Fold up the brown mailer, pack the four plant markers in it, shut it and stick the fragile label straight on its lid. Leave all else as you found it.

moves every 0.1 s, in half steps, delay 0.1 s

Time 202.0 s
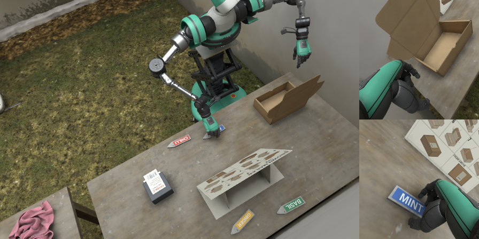C558 R509813419500600499550499413033t515514625i515580625m506544574r490540566l478539559e434748495 L638774509501600500495500600036t515488624i515418626m507456574r490459566l479461560e653736615

Rt500505500
hold
Rt500504500i500499500
Rt500504500
Rt500505500
Ri500499500
Ri500499500
Rt500505499i500499500
hold
Ri500499500
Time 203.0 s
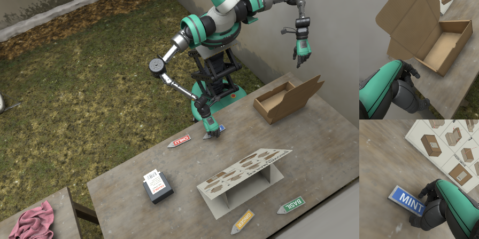C558 R509813419500600499550500413028t515520624i515581625m506544574r490540566l478539559e434748495 L638774509501600500495500600036t515488624i515418626m507456574r490459566l479461560e653736615

Rt500503500
hold
Rt500503500
Rt500503500
hold
Rt500504500
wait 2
Rt500504500
hold
Rt500505500
Rt500501499
Rt501515497i502485499m500500499r500500498l500501499
Rt502528491i503471494m500500497r500500497l501501498
